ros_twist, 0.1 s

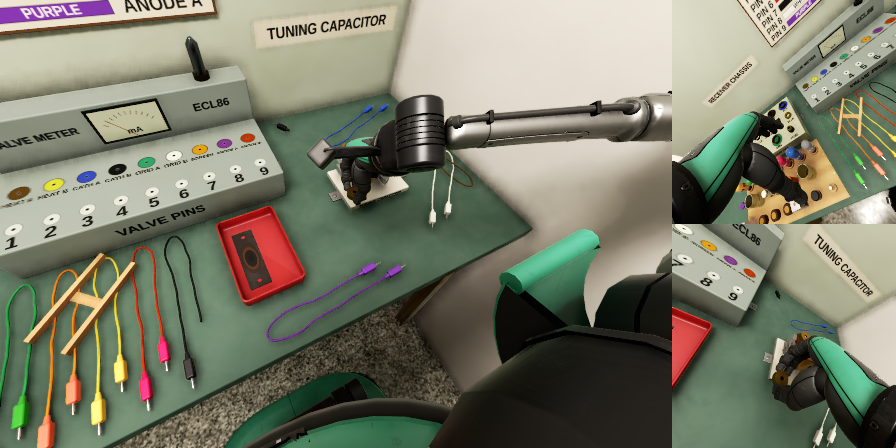R 409 -247 887, -1 1 -100, 97 -22 -1, 19, tips 15 30 124, 23 63 125, 6 64 125, -10 43 56, -22 42 51. L 320 378 1071, 0 0 -100, -100 0 0, 96, tips 15 12 123, 21 -106 124, 4 -106 125, -13 -107 122, -28 -104 102. Base. Head -28 47. Camera 133 -37 1262, 49 -32 -81, -46 -89 7

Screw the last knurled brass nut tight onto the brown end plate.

right_twist: {linear: {x: 0.048, y: -0.066, z: 0.054}, angular: {x: 0.01, y: 0.01, z: 1.42}}
right_gripper: {position: 0.004}
right_thumb: {thumb_x: 0.000, thumb_y: 0.000, thumb_z: 0.000}
right_index: {index_x: 0.000, index_y: 0.000, index_z: 0.000}
right_middle: {middle_x: 0.000, middle_y: 0.000, middle_z: 0.000}
right_ring: {ring_x: 0.000, ring_y: 0.000, ring_z: 0.000}
right_little: {little_x: 0.000, little_y: 0.000, little_z: 0.000}
left_twist: {linear: {x: 0.000, y: 0.000, z: 0.000}, angular: {x: 0.00, y: 0.00, z: 0.00}}
left_gripper: {position: 0.096}
left_thumb: {thumb_x: 0.000, thumb_y: 0.000, thumb_z: 0.000}
left_index: {index_x: 0.000, index_y: 0.000, index_z: 0.000}
left_middle: {middle_x: 0.000, middle_y: 0.000, middle_z: 0.000}
left_ring: {ring_x: 0.000, ring_y: 0.000, ring_z: 0.000}
left_little: {little_x: 0.000, little_y: 0.000, little_z: 0.000}
cmd_vel: {linear: {x: 0.000, y: 0.000}, angular: {z: 0.00}}
head: {pan: 0.00, tilt: 0.00}
